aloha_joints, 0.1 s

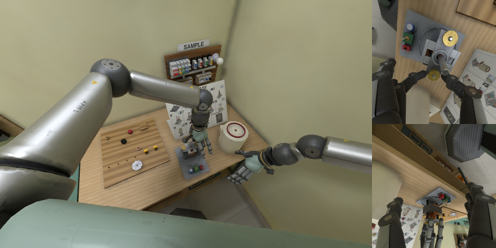R joints 92 69 -124 125 -37 -4 -29, 400 -207 947, 11 46 -88, -97 25 1, 126, tips 0 -76 145, 23 74 147, 0 74 147, -23 74 146. L joints 93 6 -113 90 -67 2 36, 499 -9 957, 2 0 -100, 73 68 1, 30, tips 0 24 145, 23 -82 143, 0 -23 147, -23 -85 142. Torso joints 852. Base. Head 7 51. Camera 131 6 1573, 62 7 -78, 11 -99 0
[1.628, 0.110, -1.972, 1.562, -1.171, 0.040, 0.630, 0.23, 0.000, 0.024, 0.145, 0.023, -0.082, 0.143, 0.000, -0.023, 0.147, -0.023, -0.085, 0.142, 1.606, 1.213, -2.169, 2.188, -0.640, -0.077, -0.508, 1.00, 0.000, -0.076, 0.145, 0.023, 0.074, 0.147, 0.000, 0.074, 0.147, -0.023, 0.074, 0.146, 0.852, 0.000, 0.000, 0.000, 0.115, 0.890]

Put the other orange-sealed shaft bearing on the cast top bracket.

[1.628, 0.110, -1.972, 1.562, -1.171, 0.039, 0.630, 0.26, 0.000, 0.025, 0.145, 0.023, -0.098, 0.132, 0.000, -0.024, 0.147, -0.023, -0.098, 0.133, 1.606, 1.213, -2.169, 2.188, -0.640, -0.077, -0.508, 1.00, 0.000, -0.076, 0.145, 0.023, 0.074, 0.147, 0.000, 0.074, 0.146, -0.023, 0.074, 0.146, 0.852, 0.000, 0.000, 0.000, 0.115, 0.890]
